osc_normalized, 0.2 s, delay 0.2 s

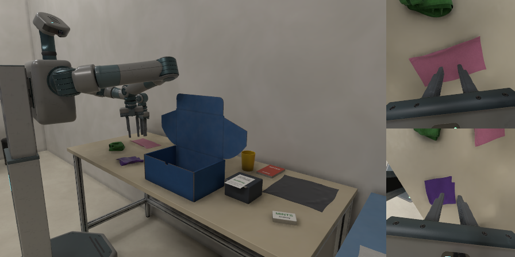R 432 -95 152, 6 1 -100, 92 -39 5, 37. L 637 178 72, 2 0 -100, 13 99 0, 40. Base. Camera -204 -1446 528, 61 76 -23, 78 -62 0

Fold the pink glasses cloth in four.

[-0.021, -0.055, 0.011, 0.008, 0.008, -0.028, 0.42, 0.006, -0.011, -0.016, -0.010, 0.001, 0.033, 0.38, 0.000, 0.000, 0.000]
